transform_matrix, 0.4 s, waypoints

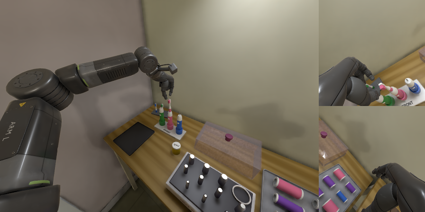R 381 -373 258, 0 0 -100, 100 0 0, 96, tips 15 -12 123, 21 106 124, 4 106 125, -13 107 122, -28 104 102. L 617 211 244, 5 -1 -100, -97 23 -5, 13, tips 16 -27 124, 15 -67 125, 7 -44 69, -10 -41 61, -22 -40 55. Base. Head 24 25. Camera 163 38 502, 75 38 -55, 41 -91 -7
right matrix: 0.000 1.000 -0.002 0.381 1.000 0.000 0.001 -0.373 0.001 -0.002 -1.000 0.258; gripper: 0.096; thumb: 0.015 -0.012 0.123; index: 0.021 0.106 0.124; middle: 0.004 0.106 0.125; ring: -0.013 0.107 0.122; little: -0.028 0.104 0.102
left matrix: -0.228 -0.972 0.048 0.617 -0.974 0.228 -0.008 0.211 -0.003 -0.048 -0.999 0.244; gripper: 0.013; thumb: 0.016 -0.027 0.124; index: 0.015 -0.067 0.125; middle: 0.007 -0.044 0.069; ring: -0.010 -0.041 0.061; little: -0.022 -0.040 0.055
base: 0.000 0.000 0.000
head: 0.426 0.433

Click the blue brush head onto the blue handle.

right matrix: 0.000 1.000 -0.002 0.381 1.000 0.000 0.002 -0.373 0.002 -0.002 -1.000 0.258
left matrix: -0.062 -0.998 0.023 0.710 -0.998 0.062 0.003 0.330 -0.004 -0.023 -1.000 0.251; gripper: 0.014; thumb: 0.015 -0.027 0.124; middle: 0.007 -0.044 0.072; ring: -0.010 -0.040 0.065; little: -0.021 -0.039 0.059
